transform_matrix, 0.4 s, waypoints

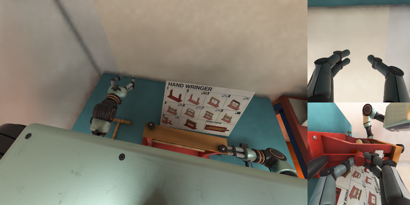R 235 -282 123, -3 100 0, -8 0 100, 16, tips 0 -16 143, 12 18 147, -12 15 147. L 491 240 228, 98 -2 -19, 3 100 7, 42, tips 0 30 145, 12 -29 146, -12 -29 147. Base. Camera 117 13 692, 48 9 -87, 19 -98 0
right matrix: -0.996 -0.083 -0.028 0.235 -0.028 -0.001 1.000 -0.282 -0.083 0.997 -0.001 0.123; gripper: 0.016; thumb: 0.000 -0.016 0.143; index: 0.012 0.018 0.147; middle: -0.012 0.015 0.147
left matrix: -0.191 0.035 0.981 0.491 0.071 0.997 -0.021 0.240 -0.979 0.066 -0.193 0.228; gripper: 0.042; thumb: 0.000 0.030 0.145; index: 0.012 -0.029 0.146; middle: -0.012 -0.029 0.147
base: 0.000 0.000 0.000

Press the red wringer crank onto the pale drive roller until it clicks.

right matrix: -0.996 -0.086 -0.036 0.234 -0.035 -0.021 0.999 -0.289 -0.087 0.996 0.017 0.125; gripper: 0.001; thumb: 0.000 0.018 0.124; index: 0.012 -0.012 0.133; middle: -0.012 -0.013 0.133
left matrix: -0.190 0.034 0.981 0.490 0.073 0.997 -0.021 0.239 -0.979 0.067 -0.192 0.229; thumb: 0.000 0.031 0.145
base: 0.000 0.000 -0.001
